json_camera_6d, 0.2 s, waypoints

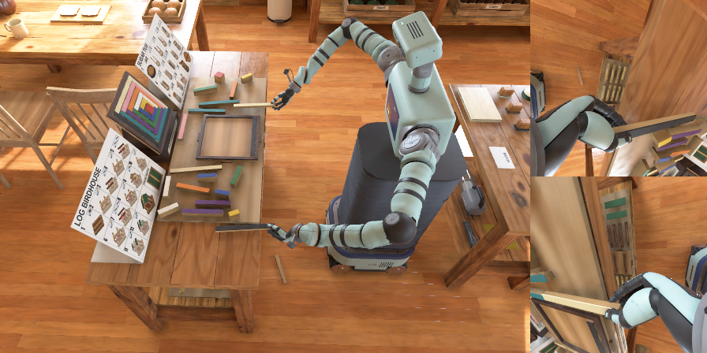R 38 -349 1766, -82 47 -34, 1 60 80, 7, tips 14 29 104, 20 49 105, 3 49 105. L 16 188 1354, -84 -42 33, -1 -60 -80, 7, tips 13 -29 104, 18 -49 105, 4 -49 105. Base. Camera 2048, -1 -60 -80
{"right": {"position": [0.038, -0.349, 1.766], "rotation": [-0.578, -0.649, 0.495, 0.012, 0.600, 0.800], "gripper": 0.007, "thumb": [0.014, 0.029, 0.104], "index": [0.020, 0.049, 0.105], "middle": [0.003, 0.049, 0.105]}, "left": {"position": [0.016, 0.188, 1.354], "rotation": [-0.536, 0.680, -0.501, -0.011, -0.599, -0.801], "gripper": 0.007, "thumb": [0.013, -0.029, 0.104], "index": [0.018, -0.049, 0.105], "middle": [0.004, -0.049, 0.105]}, "base": [0.000, 0.000, 0.000]}

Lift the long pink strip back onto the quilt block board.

{"right": {"position": [0.038, -0.340, 1.779], "rotation": [-0.576, -0.650, 0.495, 0.012, 0.599, 0.800], "gripper": 0.000, "thumb": [0.016, 0.052, 0.094], "index": [0.017, 0.034, 0.098], "middle": [0.004, 0.043, 0.101]}, "left": {"position": [0.016, 0.188, 1.353], "rotation": [-0.536, 0.679, -0.502, -0.010, -0.599, -0.801], "gripper": 0.000, "thumb": [0.014, -0.052, 0.094], "index": [0.017, -0.035, 0.099], "middle": [0.004, -0.041, 0.101]}, "base": [0.000, 0.000, 0.000]}
